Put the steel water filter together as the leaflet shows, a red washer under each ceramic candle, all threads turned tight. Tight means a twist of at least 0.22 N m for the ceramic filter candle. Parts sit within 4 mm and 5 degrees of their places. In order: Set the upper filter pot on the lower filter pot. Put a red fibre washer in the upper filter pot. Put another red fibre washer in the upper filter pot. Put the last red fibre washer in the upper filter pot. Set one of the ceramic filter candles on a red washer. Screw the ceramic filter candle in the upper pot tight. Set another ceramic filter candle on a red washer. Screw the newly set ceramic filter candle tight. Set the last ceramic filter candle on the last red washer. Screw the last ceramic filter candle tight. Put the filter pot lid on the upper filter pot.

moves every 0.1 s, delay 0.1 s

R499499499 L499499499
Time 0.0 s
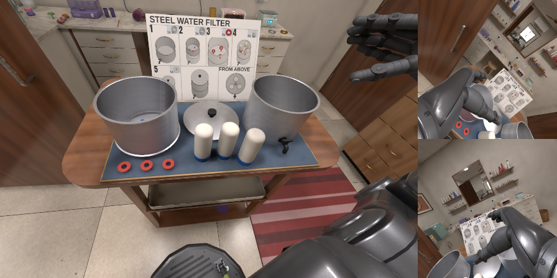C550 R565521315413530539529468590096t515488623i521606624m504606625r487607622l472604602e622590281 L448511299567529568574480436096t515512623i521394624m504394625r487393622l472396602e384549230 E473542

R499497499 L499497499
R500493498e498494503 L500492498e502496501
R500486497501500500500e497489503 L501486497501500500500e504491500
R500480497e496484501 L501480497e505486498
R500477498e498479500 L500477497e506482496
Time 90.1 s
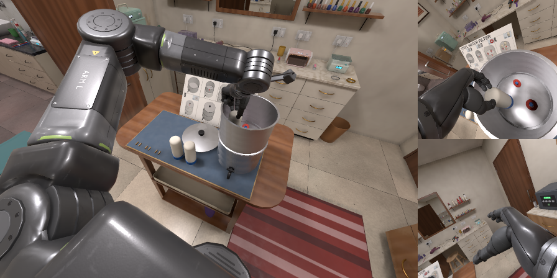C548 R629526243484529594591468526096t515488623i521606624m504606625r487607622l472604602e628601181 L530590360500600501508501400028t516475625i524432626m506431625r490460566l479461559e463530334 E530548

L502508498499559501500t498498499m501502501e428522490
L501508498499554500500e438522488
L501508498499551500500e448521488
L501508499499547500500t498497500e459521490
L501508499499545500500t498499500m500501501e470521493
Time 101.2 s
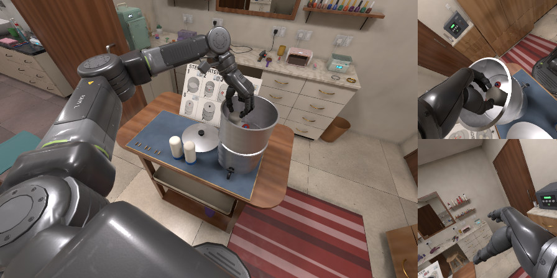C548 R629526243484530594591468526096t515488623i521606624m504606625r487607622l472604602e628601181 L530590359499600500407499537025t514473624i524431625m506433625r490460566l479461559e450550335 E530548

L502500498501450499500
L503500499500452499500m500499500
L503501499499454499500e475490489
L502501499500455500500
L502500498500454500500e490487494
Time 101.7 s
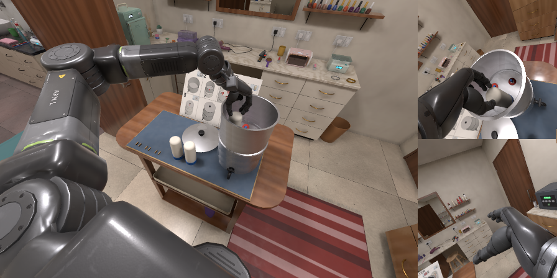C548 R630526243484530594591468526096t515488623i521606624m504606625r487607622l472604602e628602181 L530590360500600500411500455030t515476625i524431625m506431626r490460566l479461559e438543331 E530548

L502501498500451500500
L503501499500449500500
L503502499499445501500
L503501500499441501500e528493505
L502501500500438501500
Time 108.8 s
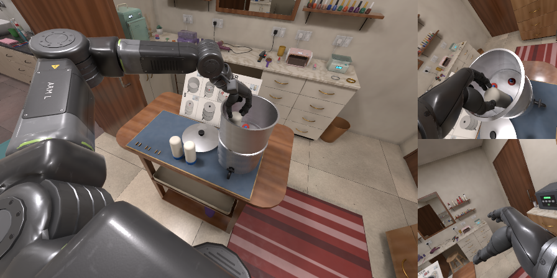C548 R629526243484529594591468526096t515488623i521606624m504606625r487607622l472604602e628601181 L530592360500600500408500460031t515476625i524431626m506429626r490460566l479461559e438537331 E530548

L501487500t496510499i500489500m499493499
L501485500500489500500t498512499m500490499
L502491498500472500500t502509500m501491500
L503498497500459500500
L503500497500453501500t503501501e500489497
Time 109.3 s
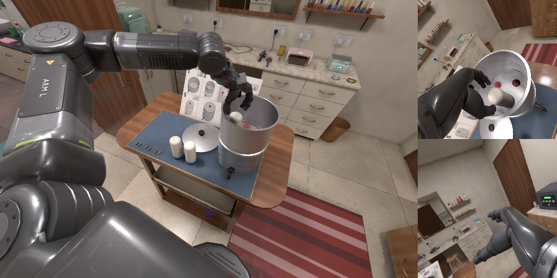C548 R629526243484530594591468526096t515488623i521606624m504606625r487607622l472604602e628601181 L530588359500600499420500440052t513487624i524420626m506420625r490460566l479461559e439534329 E530548

L503501499500452501500
L503501500500452501500
L502501500500451500500e518493502
L502501500500450500500
L502501500500451501500
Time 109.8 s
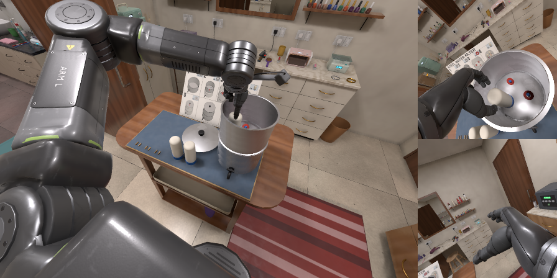C548 R629526243484530594591468526096t515488623i521606624m504606625r487607622l472604602e628602181 L530587359501600500490500401053t515488625i524420626m507419625r490460566l479461559e453526331 E530548

L502501500500451501500e524499501
L502507499500461501500
L502517499500478501500
L501524500
L500523500
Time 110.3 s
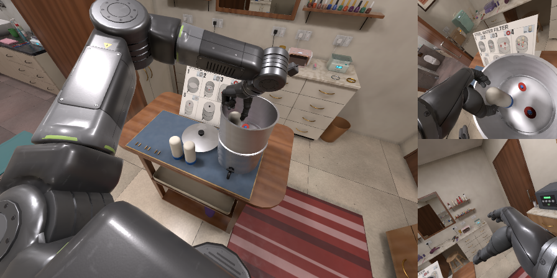C548 R629526243484530594591468526096t515488623i521606624m504606625r487607622l472604602e628601181 L530591359500600500549500413053t515488625i524420626m507419625r490460566l479461559e471525332 E530548

L501515500
L501508499
hold
hold
hold
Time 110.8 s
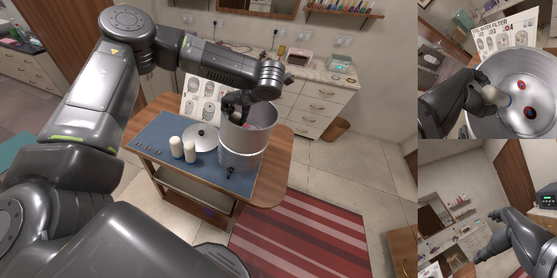C548 R629526243484530594591468526096t515488623i521606624m504606625r487607622l472604602e628601181 L530596359500600500549500413053t515488625i524420626m507419625r490460566l479461559e472529333 E530548

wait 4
Lm500500501
L501501500
hold
hold
hold
L502501500
Lm499500499
hold
hold
Lt500498500i500502500m500501500
Lt500495500i500505500m500504501
hold
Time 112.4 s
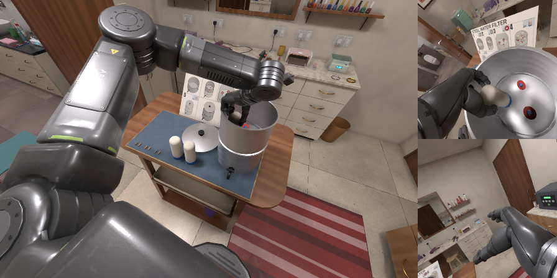C548 R629526243484530594591468526096t515488623i521606624m504606625r487607622l472604602e628601181 L530597359500600500549500413051t515487625i524420626m506420625r490460566l479461559e472529333 E530548

Lt500495500i500505500m500505500
Lt500500499i500505500m500506500
Lt500501500i500501500m500503500
Lt500490498i500505499m500504498r500500499
Lt502476496i499510498m500509497r500500497l500500497
Lt503466491i498515497m500514495
Lr500500497
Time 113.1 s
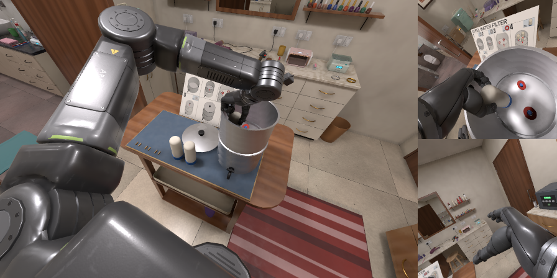C548 R629526243484530594591468526096t515488623i521606624m504606625r487607622l472604602e628601181 L530597359500600500549500413042t515482624i524425625m506425625r490460564l479460558e472529333 E530548

Lt503468491i498517496m500516495r500500497l501499498
Ll501499498
Lr500500497l501499498
L501503500
L501507500500501500500r500499497l500500498
L501508500500509500500e471502502
L501507500500519500500
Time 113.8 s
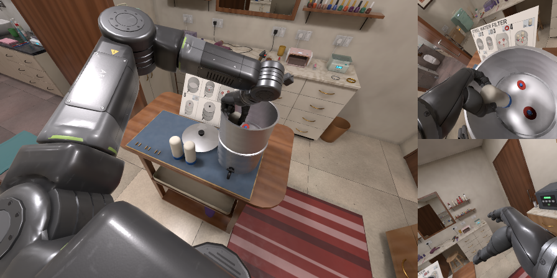C548 R629526243484530594591468526096t515488623i521606624m504606625r487607622l472604602e628601181 L530597359500600500549500413041t515482624i524426625m506426625r490460560l479459554e472529333 E530548

L501507500499524501500r500499498l500499498
L502507500499524501500
L502507500500520501500
L502507500500516500500r500499499
L502507500500510500500
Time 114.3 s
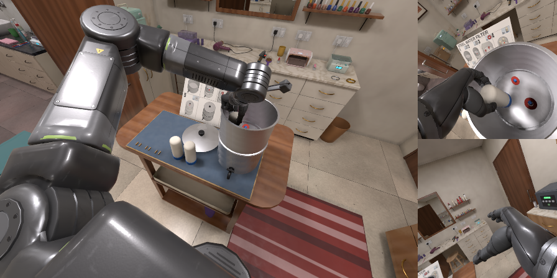C548 R629526243484529594591468526096t515488623i521606624m504606625r487607622l472604602e628602181 L530597360500600500516500401041t516482624i524426625m506426625r490459557l478458551e464529334 E530548

hold
hold
L502507500499509501500
L502507500499517501500e463506497
L501507500500515501500
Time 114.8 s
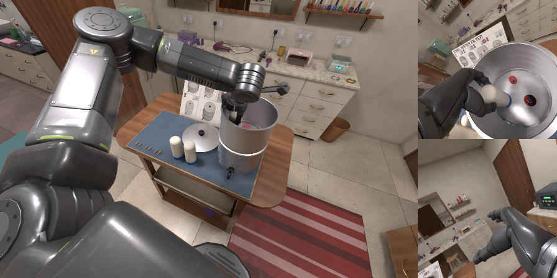C548 R629526243484529594591468526096t515488623i521606624m504606625r487607622l472604602e628602181 L530597360501600501507500400041t516482624i524426625m506426625r490458556l478458551e460529334 E530548

hold
hold
Lt499468491r499499499
hold
L502507500499506500500
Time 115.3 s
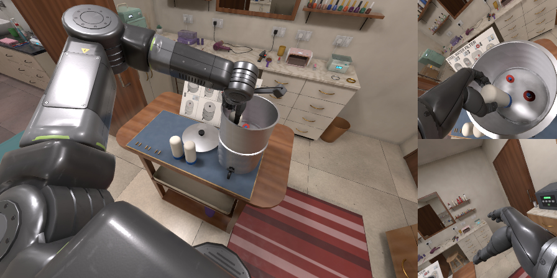C548 R629526243484529594591468526096t515488623i521606624m504606625r487607622l472604602e628601181 L530597360500600500492501400041t518482624i523425625m506426625r490458556l478458551e457528333 E530548

L502507500499515500500t498468491m500515496
L502507499500517501500
L502507499500511501500
hold
Lt496468491
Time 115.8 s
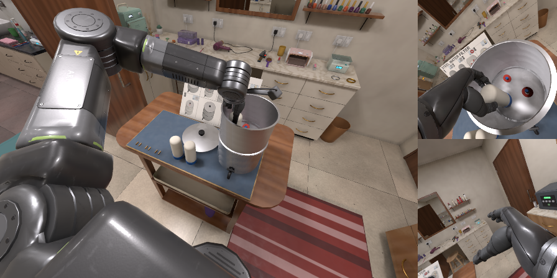C548 R629526243484529594591468526096t515488623i521606624m504606625r487607622l472604602e629601181 L530597360500600500476500403041t518482624i523425625m505427625r489457556l478458551e453529333 E530548

hold
L502507499500500500500t496476494i500513497m501511497
L502507499500494500500t498492499i500505499m500504499
L502507499500487501500t500501500i500499500m500499500
L503505499499489501500i499499500
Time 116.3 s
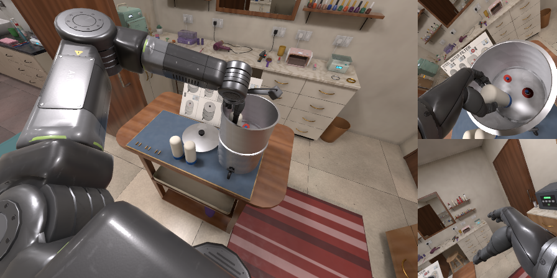C548 R629526243484529594591468526096t515488623i521606624m504606625r487607622l472604602e628601181 L530597360501600501481501402042t517482624i524425625m505426625r489457556l478458551e454529333 E530548

L502503500t501502500i499498500m500499500
L501499500t501502500i500498500m500499500
L501494500t501505500i500494500m500495500r500501501l500501501
L501487499t499504500i500496500r500501502l500500503e476496495
L502480499t498502500i500498500m501496500r500502506l500501503
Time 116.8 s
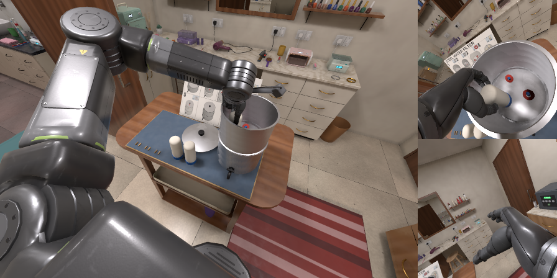C548 R629526243484530594591468526096t515488623i521606624m504606625r487607622l472604602e628601181 L530596359500600500488500401051t518487624i523420625m505421625r490458556l478459552e456529333 E530548

L501474499501501500500m501499500r500501504l501503504
L497470500501503500500t498499500l501502505
L481468501504507500500r501502503l500500503
L464472502507510499500r501502503l500499503
L451488500510512497500r500501503l501500502e411522475
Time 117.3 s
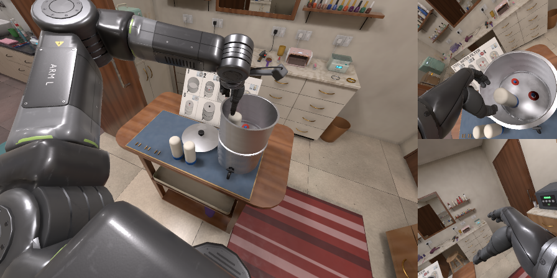C548 R629526243484530594591468526096t515488623i521606624m504606625r487607622l472604602e627602181 L525582360500600504482504402053t515488624i523419625m506419625r490460562l478461557e450524330 E530548

L447506497511512497500l501500501
L450523493509511497500r500499501l501500501
L456535491505511499500r500499501l500500501
L463543491499511501500r500499501
L469548492495511503500r500499501
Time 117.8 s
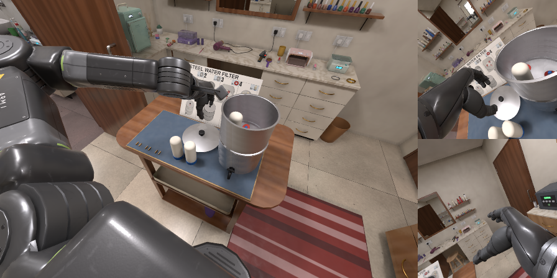C548 R630526243484529594591468526096t515488623i521606624m504606625r487607622l472604602e629602181 L501589358507598517463518409053t515487624i523419625m506419625r490460565l479461560e418536319 E530548

L474551493491510505500r500500501
L478553493489510506500
L483550494491509505500
L488545495494507504500
L495536496496505503500
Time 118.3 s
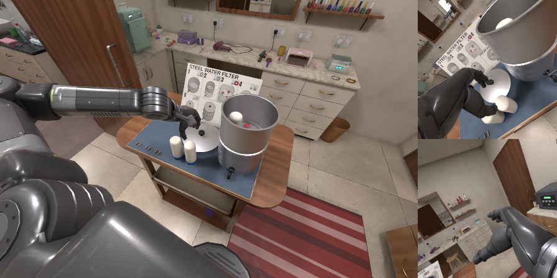C548 R630526243484529594591468526096t515488623i521606624m504606625r487607622l472604602e628602181 L488613353502600503447503415053t515487624i523419625m506419625r490460566l479461560e405550308 E530548

L500525498
L503514499499502500500
hold
hold
hold
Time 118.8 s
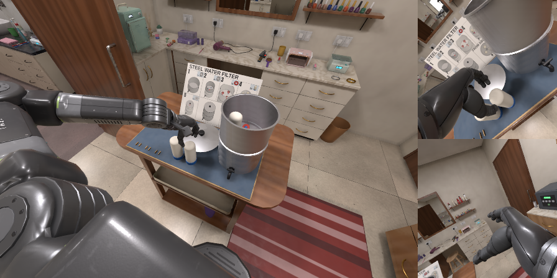C548 R630526243484529594591468526096t515488623i521606624m504606625r487607622l472604602e628602181 L486622353501600500444500417053t515487624i523419625m506419625r490460566l479461560e404552308 E530548

hold
hold
hold
L504503499
L505503498
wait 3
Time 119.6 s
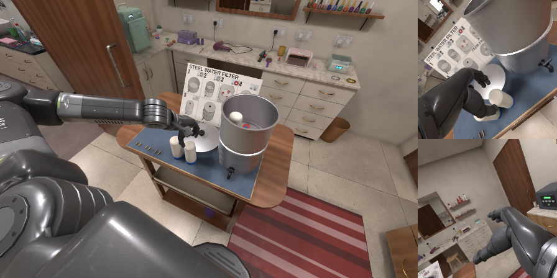C548 R630526243484530594591468526096t515488623i521606624m504606625r487607622l472604602e628602181 L486622353501600500444500417053t515487624i523419625m506419625r490460566l479461560e405552308 E530548

L503508499t500503500i501497500m500497500
L503515499m500496500
L503519499m500497500
L504519499
L504521499
Re511481491 L503523499e494511493
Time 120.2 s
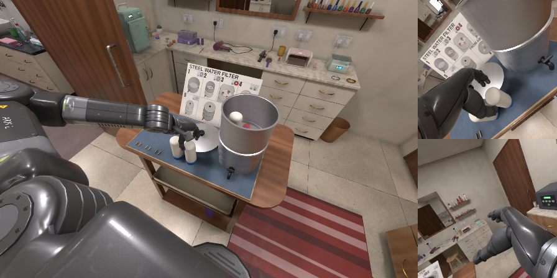C548 R630526243484530594591468526096t515488623i521606624m504606625r487607622l472604602e628602181 L487628353501600500444500417059t515490624i524416625m506416625r490460566l479461560e406552310 E530548

L502517499
hold
L503501499
hold
hold
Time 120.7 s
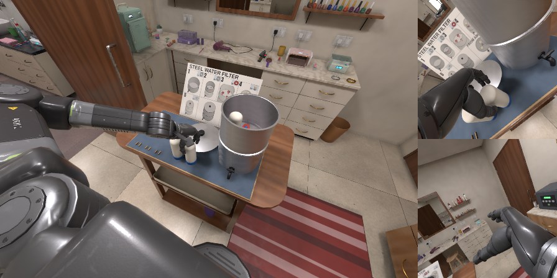C548 R630526243484530594591468526096t515488623i521606624m504606625r487607622l472604602e628602181 L486633353501600500444500417059t515490624i524416625m506416625r490460566l479461560e407554311 E530548

Lt500495500i500505500m500505500
hold
Lt500495500i500505500m500505500
Lt500496500i500505500m500505500
Lt500496500i500505500m500505500
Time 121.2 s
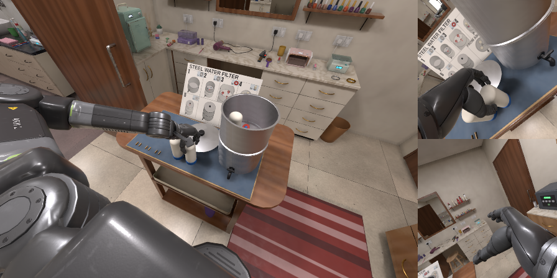C548 R630526243484530594591468526096t515488623i521606624m504606625r487607622l472604602e628602181 L486633353501600500444500417050t515486624i524421625m506421625r490460566l479461560e407554311 E530548

Lt500496500i500505500m500505500
Lt500501500i500505500m500499500
Lt500493499i499503500m500503499r500500499l500500499
Lt501484497i499506499m500507498r500500497l500500497
Lt502477495i499509498m500511497l501500497
Li499510498r500500497
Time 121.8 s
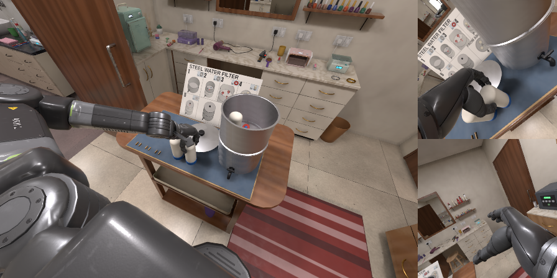C548 R630526243484530594591468526096t515488623i521606624m504606625r487607622l472604602e628602181 L486633353501600500444500417043t515482624i524425626m506424625r490460564l478461558e407554311 E530548

Lt502478496i499512498m500512497r500500497l501499498
L503502499l501500498
Lr500500497l500500498
Lt501478495r500500497l500500498
hold
L503500499r500499497l500499498
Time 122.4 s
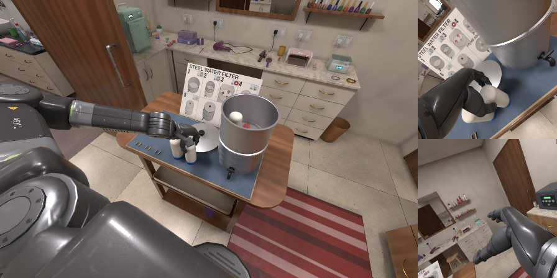C548 R630526243484530594591468526096t515488623i521606624m504606625r487607622l472604602e628602181 L487633353501600500444500417042t515482624i525426626m507425625r490460559l479460554e407554311 E530548

L503495499
L504483499500500501500
L505468498t502478495r499499499l500499498
L508454498
L511447498
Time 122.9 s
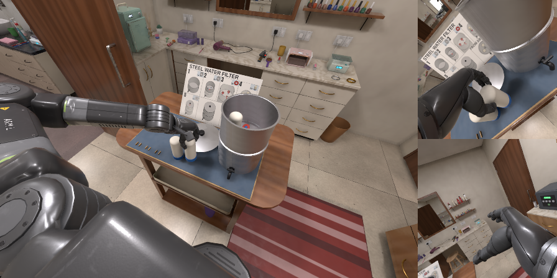C548 R630526243484530594591468526096t515488623i521606624m504606625r487607622l472604602e628602181 L487624353500600500444500417042t515482624i525426626m507425625r490459557l478459552e406553309 E530548

L514443498499500501500r500498499
L516442498498500501500
L518443498
L520443499498500501500
L522443498e505484502
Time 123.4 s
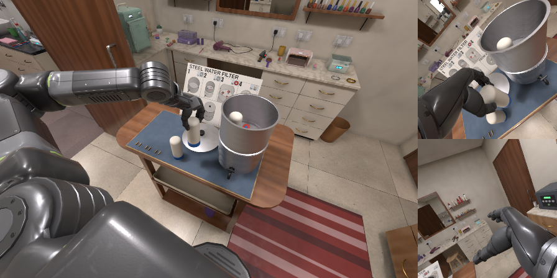C548 R630526243484529594591468526096t515488623i521606624m504606625r487607622l472604602e628602181 L493596352500600499444499417042t515482624i525426626m507425625r490457556l478458551e407548311 E530548

L524444498
L527445498
L530448499
L535450499
L540453499e519478506
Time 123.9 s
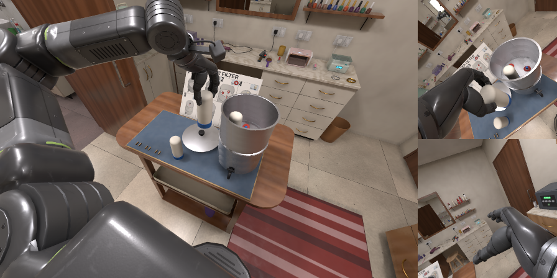C548 R630526243484530594591468526096t515488623i521606624m504606625r487607622l472604602e628601181 L504568351499600498444498417042t515482624i525426626m507425625r490457556l478458551e419535319 E530548

L547462498e522479506
L553473499501500500500e526483507
L557487499e529491509
L560500499501500499500t503478495e528496509
L557511499501500499500e525503509
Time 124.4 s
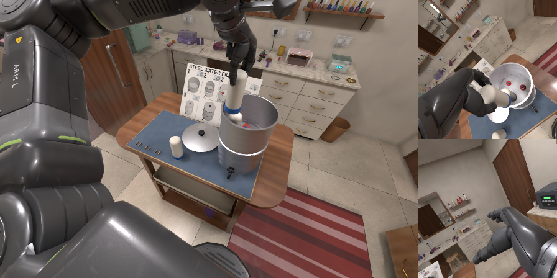C548 R629526243484530594591468526096t515488623i521606624m504606625r487607622l472604602e628601181 L528554351499600499444498417042t515482624i525426626m507425625r490457556l478458551e441520326 E530548

L551518500e519507508
L540515500501500499500e510509506
L529509500e500508504
L517502500
L508500499
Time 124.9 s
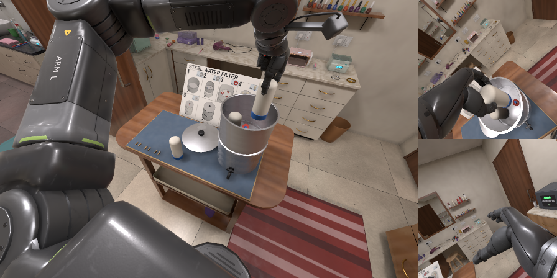C548 R629526243484530594591468526096t515488623i521606624m504606625r487607622l472604602e628602180 L548560352500600500444499417042t516482624i525426626m507425625r490457556l478458551e461518329 E530548

hold
hold
hold
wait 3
L501499500
hold
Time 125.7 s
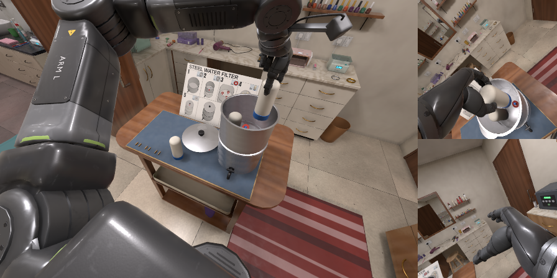C548 R629526243484530594591468526096t515488623i521606624m504606625r487607622l472604602e628602181 L549560351500600500444500417042t516482624i525426626m507425625r490457556l478458551e463518329 E530548

hold
L501500499
hold
hold
L502513499
L502528499
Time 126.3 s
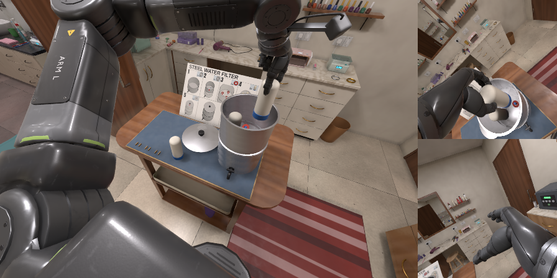C548 R629526243484530594591468526096t515488623i521606624m504606625r487607622l472604602e628602181 L549560352500600500444500417042t516482624i525426626m507425625r490457556l478458551e463518329 E530548

L502544499
L502550500e475526508
L502553499e476528508
L502549499e476526507
L501540499e477522505
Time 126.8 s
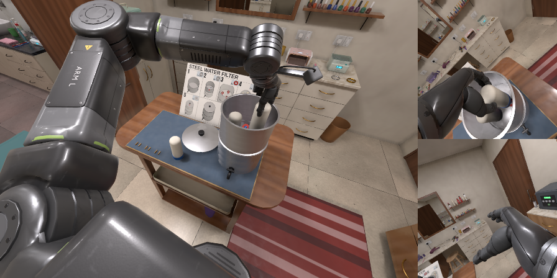C548 R629526243484530594591468526096t515488623i521606624m504606625r487607622l472604602e628601180 L550582351500600500444500417042t516482624i525426626m507425625r490457556l478458551e463527332 E530548

L501529499
L501519499
L502513499
L502510500
L501510499500503500500
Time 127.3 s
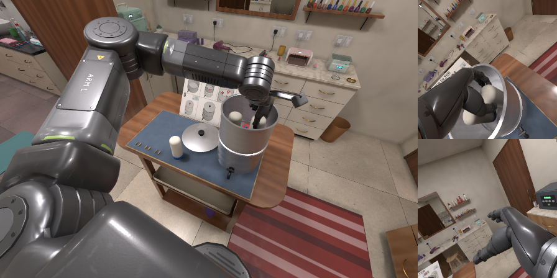C548 R629526243484530594591468526096t515488623i521606624m504606625r487607622l472604602e628601180 L549594351500600500444500417042t516482624i525426626m507425625r490457556l478458551e463533335 E530548

L501506499500518500500e464507499
L501503499500534500500e456505497
L501503499500543500500t500478495i498512497
L501502499500544500500
L501502499500542500500
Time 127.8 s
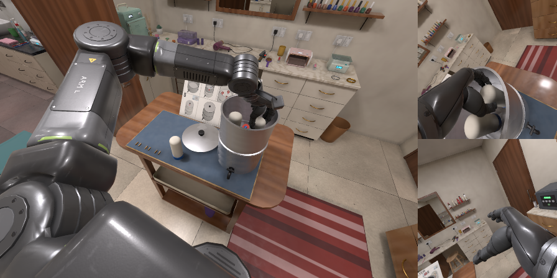C548 R629526243484530594591468526096t515488623i521606624m504606625r487607622l472604602e628601181 L550596351500600500414500449041t516482624i524426625m507425625r490457556l478458551e457535335 E530548

L501502500500534499500
L501502500500519499500
hold
hold
L502502499499501500500
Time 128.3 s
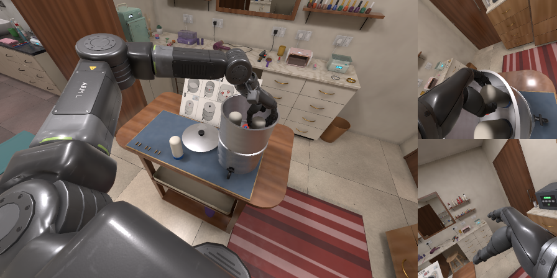C548 R629526243484530594591468526096t515488623i521606624m504606625r487607622l472604602e628601181 L550596352501600500401501485041t516482624i524426625m507425625r490457556l478458551e455540335 E530548

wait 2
Lt500482496i499509498m500509498
Lt500493499i500504499m500503499
Lt500501500i500499500m500499500
L501501499t500501500i500499500
L501495499t500501500i500498500m500498500
L501488499t500502500i500498500m500498500
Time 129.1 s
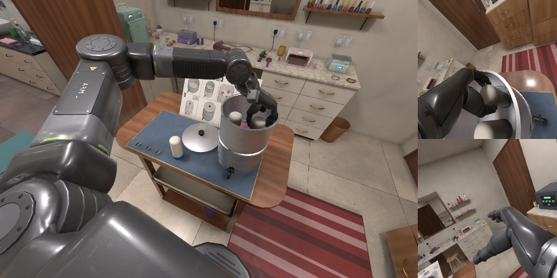C548 R629526243484530594591468526096t515488623i521606624m504606625r487607622l472604602e628601181 L550596351501600500401501486044t516484624i524425625m507424625r490457556l478458551e455540335 E530548

L502481499t500504500i500496500m500496500e482494496
L502479499501500501500m500497500e482494496
L502485498t499502500r500502504l500501504e481497496
Lt499500500i499499500r500501504l500501503
Lr500502507l501502506
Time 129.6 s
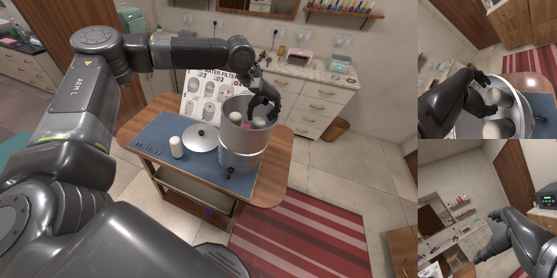C548 R629526243484530594591468526096t515488623i521606624m504606625r487607622l472604602e628602181 L550588352500600500401500486053t516488624i525420625m507420625r490458557l478459551e455536334 E530548

Ll500500503
Lr500500504l500500503
L502501499500491500500t500494500i500505500m500506500r500500504l500501503
L502501499500475500500t500488500i500511500m500511500l501501503
L502500499500462500500t500488500i500512500m500512500
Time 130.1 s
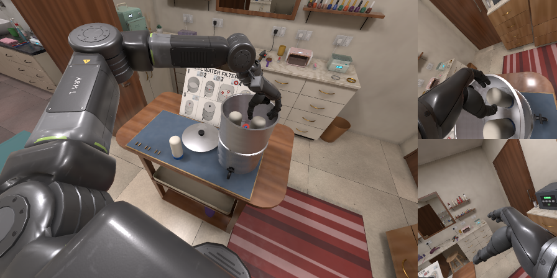C548 R629526243484530594591468526096t515488623i521606624m504606625r487607622l472604602e628601180 L549588351500600500402500482051t515486624i524421625m507420625r490459564l478460558e455535334 E530548

L502500498500457500500t500497500i500501500m500501500e488495497
L502501498500455500500t500501500i500501500m500501500
L502502499500453500500t500498500i500502500m500502500
L502501500500450501500t500492499i500506500m500506499r500500499l500500499
L502501500500448501500t500499500i500501500m500501500l500501500
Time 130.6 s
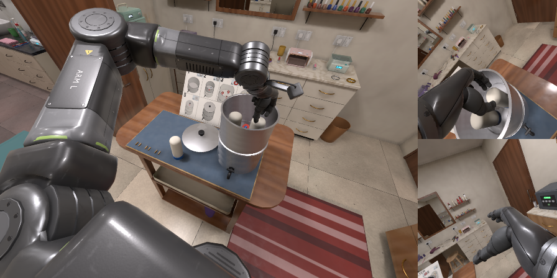C548 R629526243484530594591468526096t515488623i521606624m504606625r487607622l472604602e628601181 L550588351500600500437500422033t515478624i524430625m507429625r490459566l479461560e461529333 E530548

L502501500500447501500t500498500i500501500m500501500l500501500e523493497
L502501500500447501500t500501500l500500501e525492495
L501500500500448501500r500500501e524491493
L501501500500448501500
L501501500500449500500
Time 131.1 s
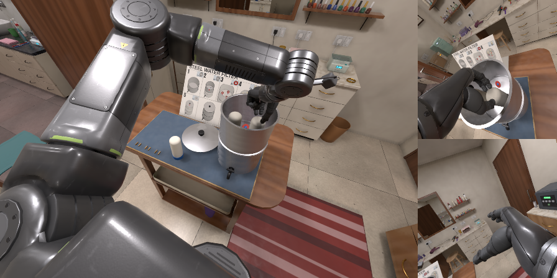C548 R629526243484530594591468526096t515488623i521606624m504606625r487607622l472604602e628601181 L549588351500600500521500402026t515474624i524433625m507432625r490459566l479461560e483524330 E530548

L501508500500464501500
L501516500500484501500
L501515500500515501500
L502510499499541500500
L502508498499557500500t500498500i500501500m500500501r500500499l500500499
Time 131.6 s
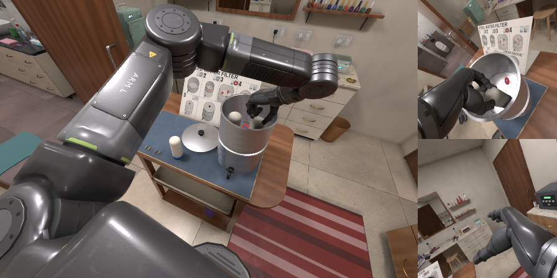C548 R629526243484530594591468526096t515488623i521606624m504606625r487607622l472604602e628601181 L549590352500600501560501420028t515475624i524433625m506432625r490459566l479461560e493528329 E530548

L502508498499561500500t500494499i500503499m500502500r500500498l500500498e424503516
L502508498499563501500t500493499r500500497l501500497e421509513
L502508498499563501500r500500497e421514509
L502508498499559501500m500503500r500500497l501499497e427519506
L501508498499554500500r500500497e436519502
